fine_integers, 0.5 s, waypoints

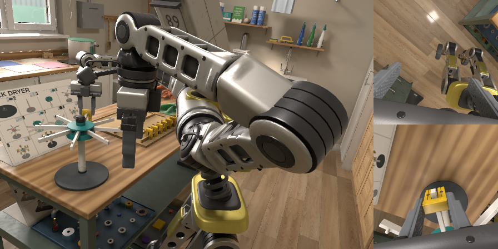R 465 -308 223, 0 0 -100, -99 -13 0, 35. L 199 277 387, 0 0 -100, 0 -100 0, 110. Base. Camera 141 748 631, -8 -93 -37, -99 4 11
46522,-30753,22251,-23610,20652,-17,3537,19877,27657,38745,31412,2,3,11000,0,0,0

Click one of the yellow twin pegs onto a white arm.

46561,-30845,21790,-23604,20663,-35,4837,19882,27640,38742,31415,3,2,11000,3,-7,-2
